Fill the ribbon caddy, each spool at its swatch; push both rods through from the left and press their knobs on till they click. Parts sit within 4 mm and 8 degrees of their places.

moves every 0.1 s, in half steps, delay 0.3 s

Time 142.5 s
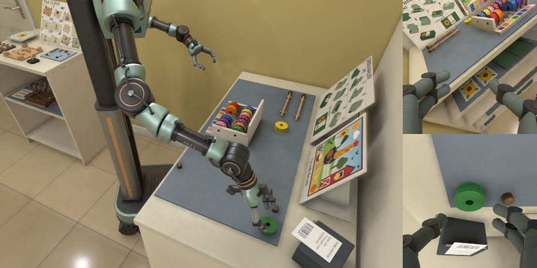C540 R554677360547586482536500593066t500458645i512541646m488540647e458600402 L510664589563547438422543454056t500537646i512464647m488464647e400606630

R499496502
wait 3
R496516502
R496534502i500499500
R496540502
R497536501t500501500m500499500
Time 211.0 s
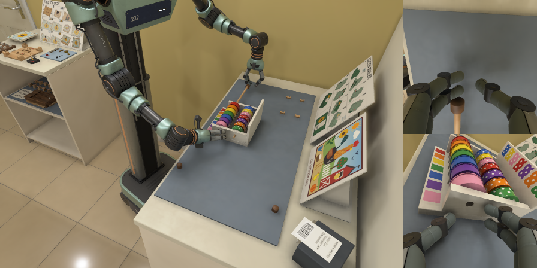C540 R520684462567545559574451454041t500471646i512529647m488529647e423628472 L571681565500600500591500458016t500517645i512484646m488484646e512610617

R504500509 L490494482
L490494482
L488494474
R504498509t500498501 L487494468
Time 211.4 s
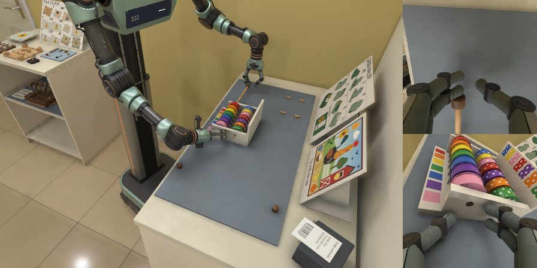C540 R520685462567545559574451454041t500471645i512529646m488529647e423628473 L570681564500600501591500458016t500517645i512484646m488484646e511611616

L482496461
R504498512 L477496450
L469496436m500500501
Ri500500501 L465496427
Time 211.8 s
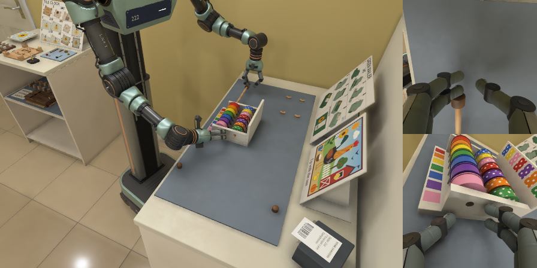C540 R520685462567546559574451454041t500471645i512529646m488529647e423628472 L569680560500600501591500458016t500517645i512484646m488484646e510614613

L464496418
L464496418m500501500
L462496417m500502499
L464496421
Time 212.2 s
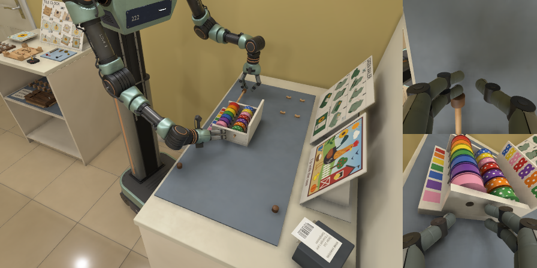C540 R520684462567546559574451454041t500471646i512529646m488529647e423628473 L563680548500600501591500458017t500517645i512484646m488483647e504622601

L468496431
L473496441
L477496453
L482496461m500501500
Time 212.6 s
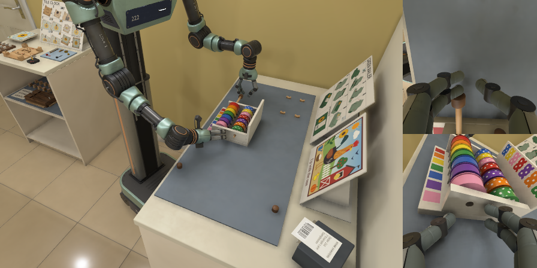C540 R520684462567546559574451454041t500471646i512529647m488529647e423628473 L557680535500600501591500458016t500517645i512484646m488484647e498628587

L486498473
hold
hold
hold
